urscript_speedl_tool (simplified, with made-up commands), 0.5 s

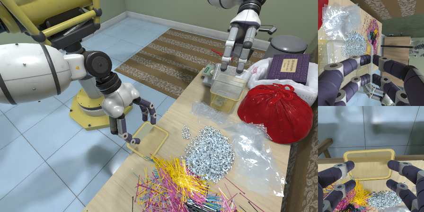R -130 604 377, 30 94 -17, 59 -4 81, 88, tips 30 -57 234, 29 57 235, -29 56 235, -29 -57 235. L 264 403 515, -36 51 -78, -27 -86 -43, 0, tips 30 11 233, 29 -10 233, -29 -10 233, -29 10 233. Camera 1080, -6 77 64, 100 7 0

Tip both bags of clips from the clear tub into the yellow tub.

right: speedl(in_tool([-0.029, -0.028, -0.068, 0.00, 0.02, -0.01]), a=5)
right: rq_move(143)
right: set_thumb([0.000, 0.000, 0.000])
right: set_index([0.000, 0.000, 0.000])
right: set_middle([0.000, 0.000, 0.000])
right: set_ring([0.000, 0.000, 0.000])
left: speedl(in_tool([-0.046, 0.007, -0.004, 0.26, 0.00, 0.03]), a=5)
left: rq_move(255)
left: set_thumb([0.000, 0.000, 0.000])
left: set_index([0.000, 0.000, 0.000])
left: set_middle([0.000, 0.000, 0.000])
left: set_ring([0.000, 0.000, 0.000])
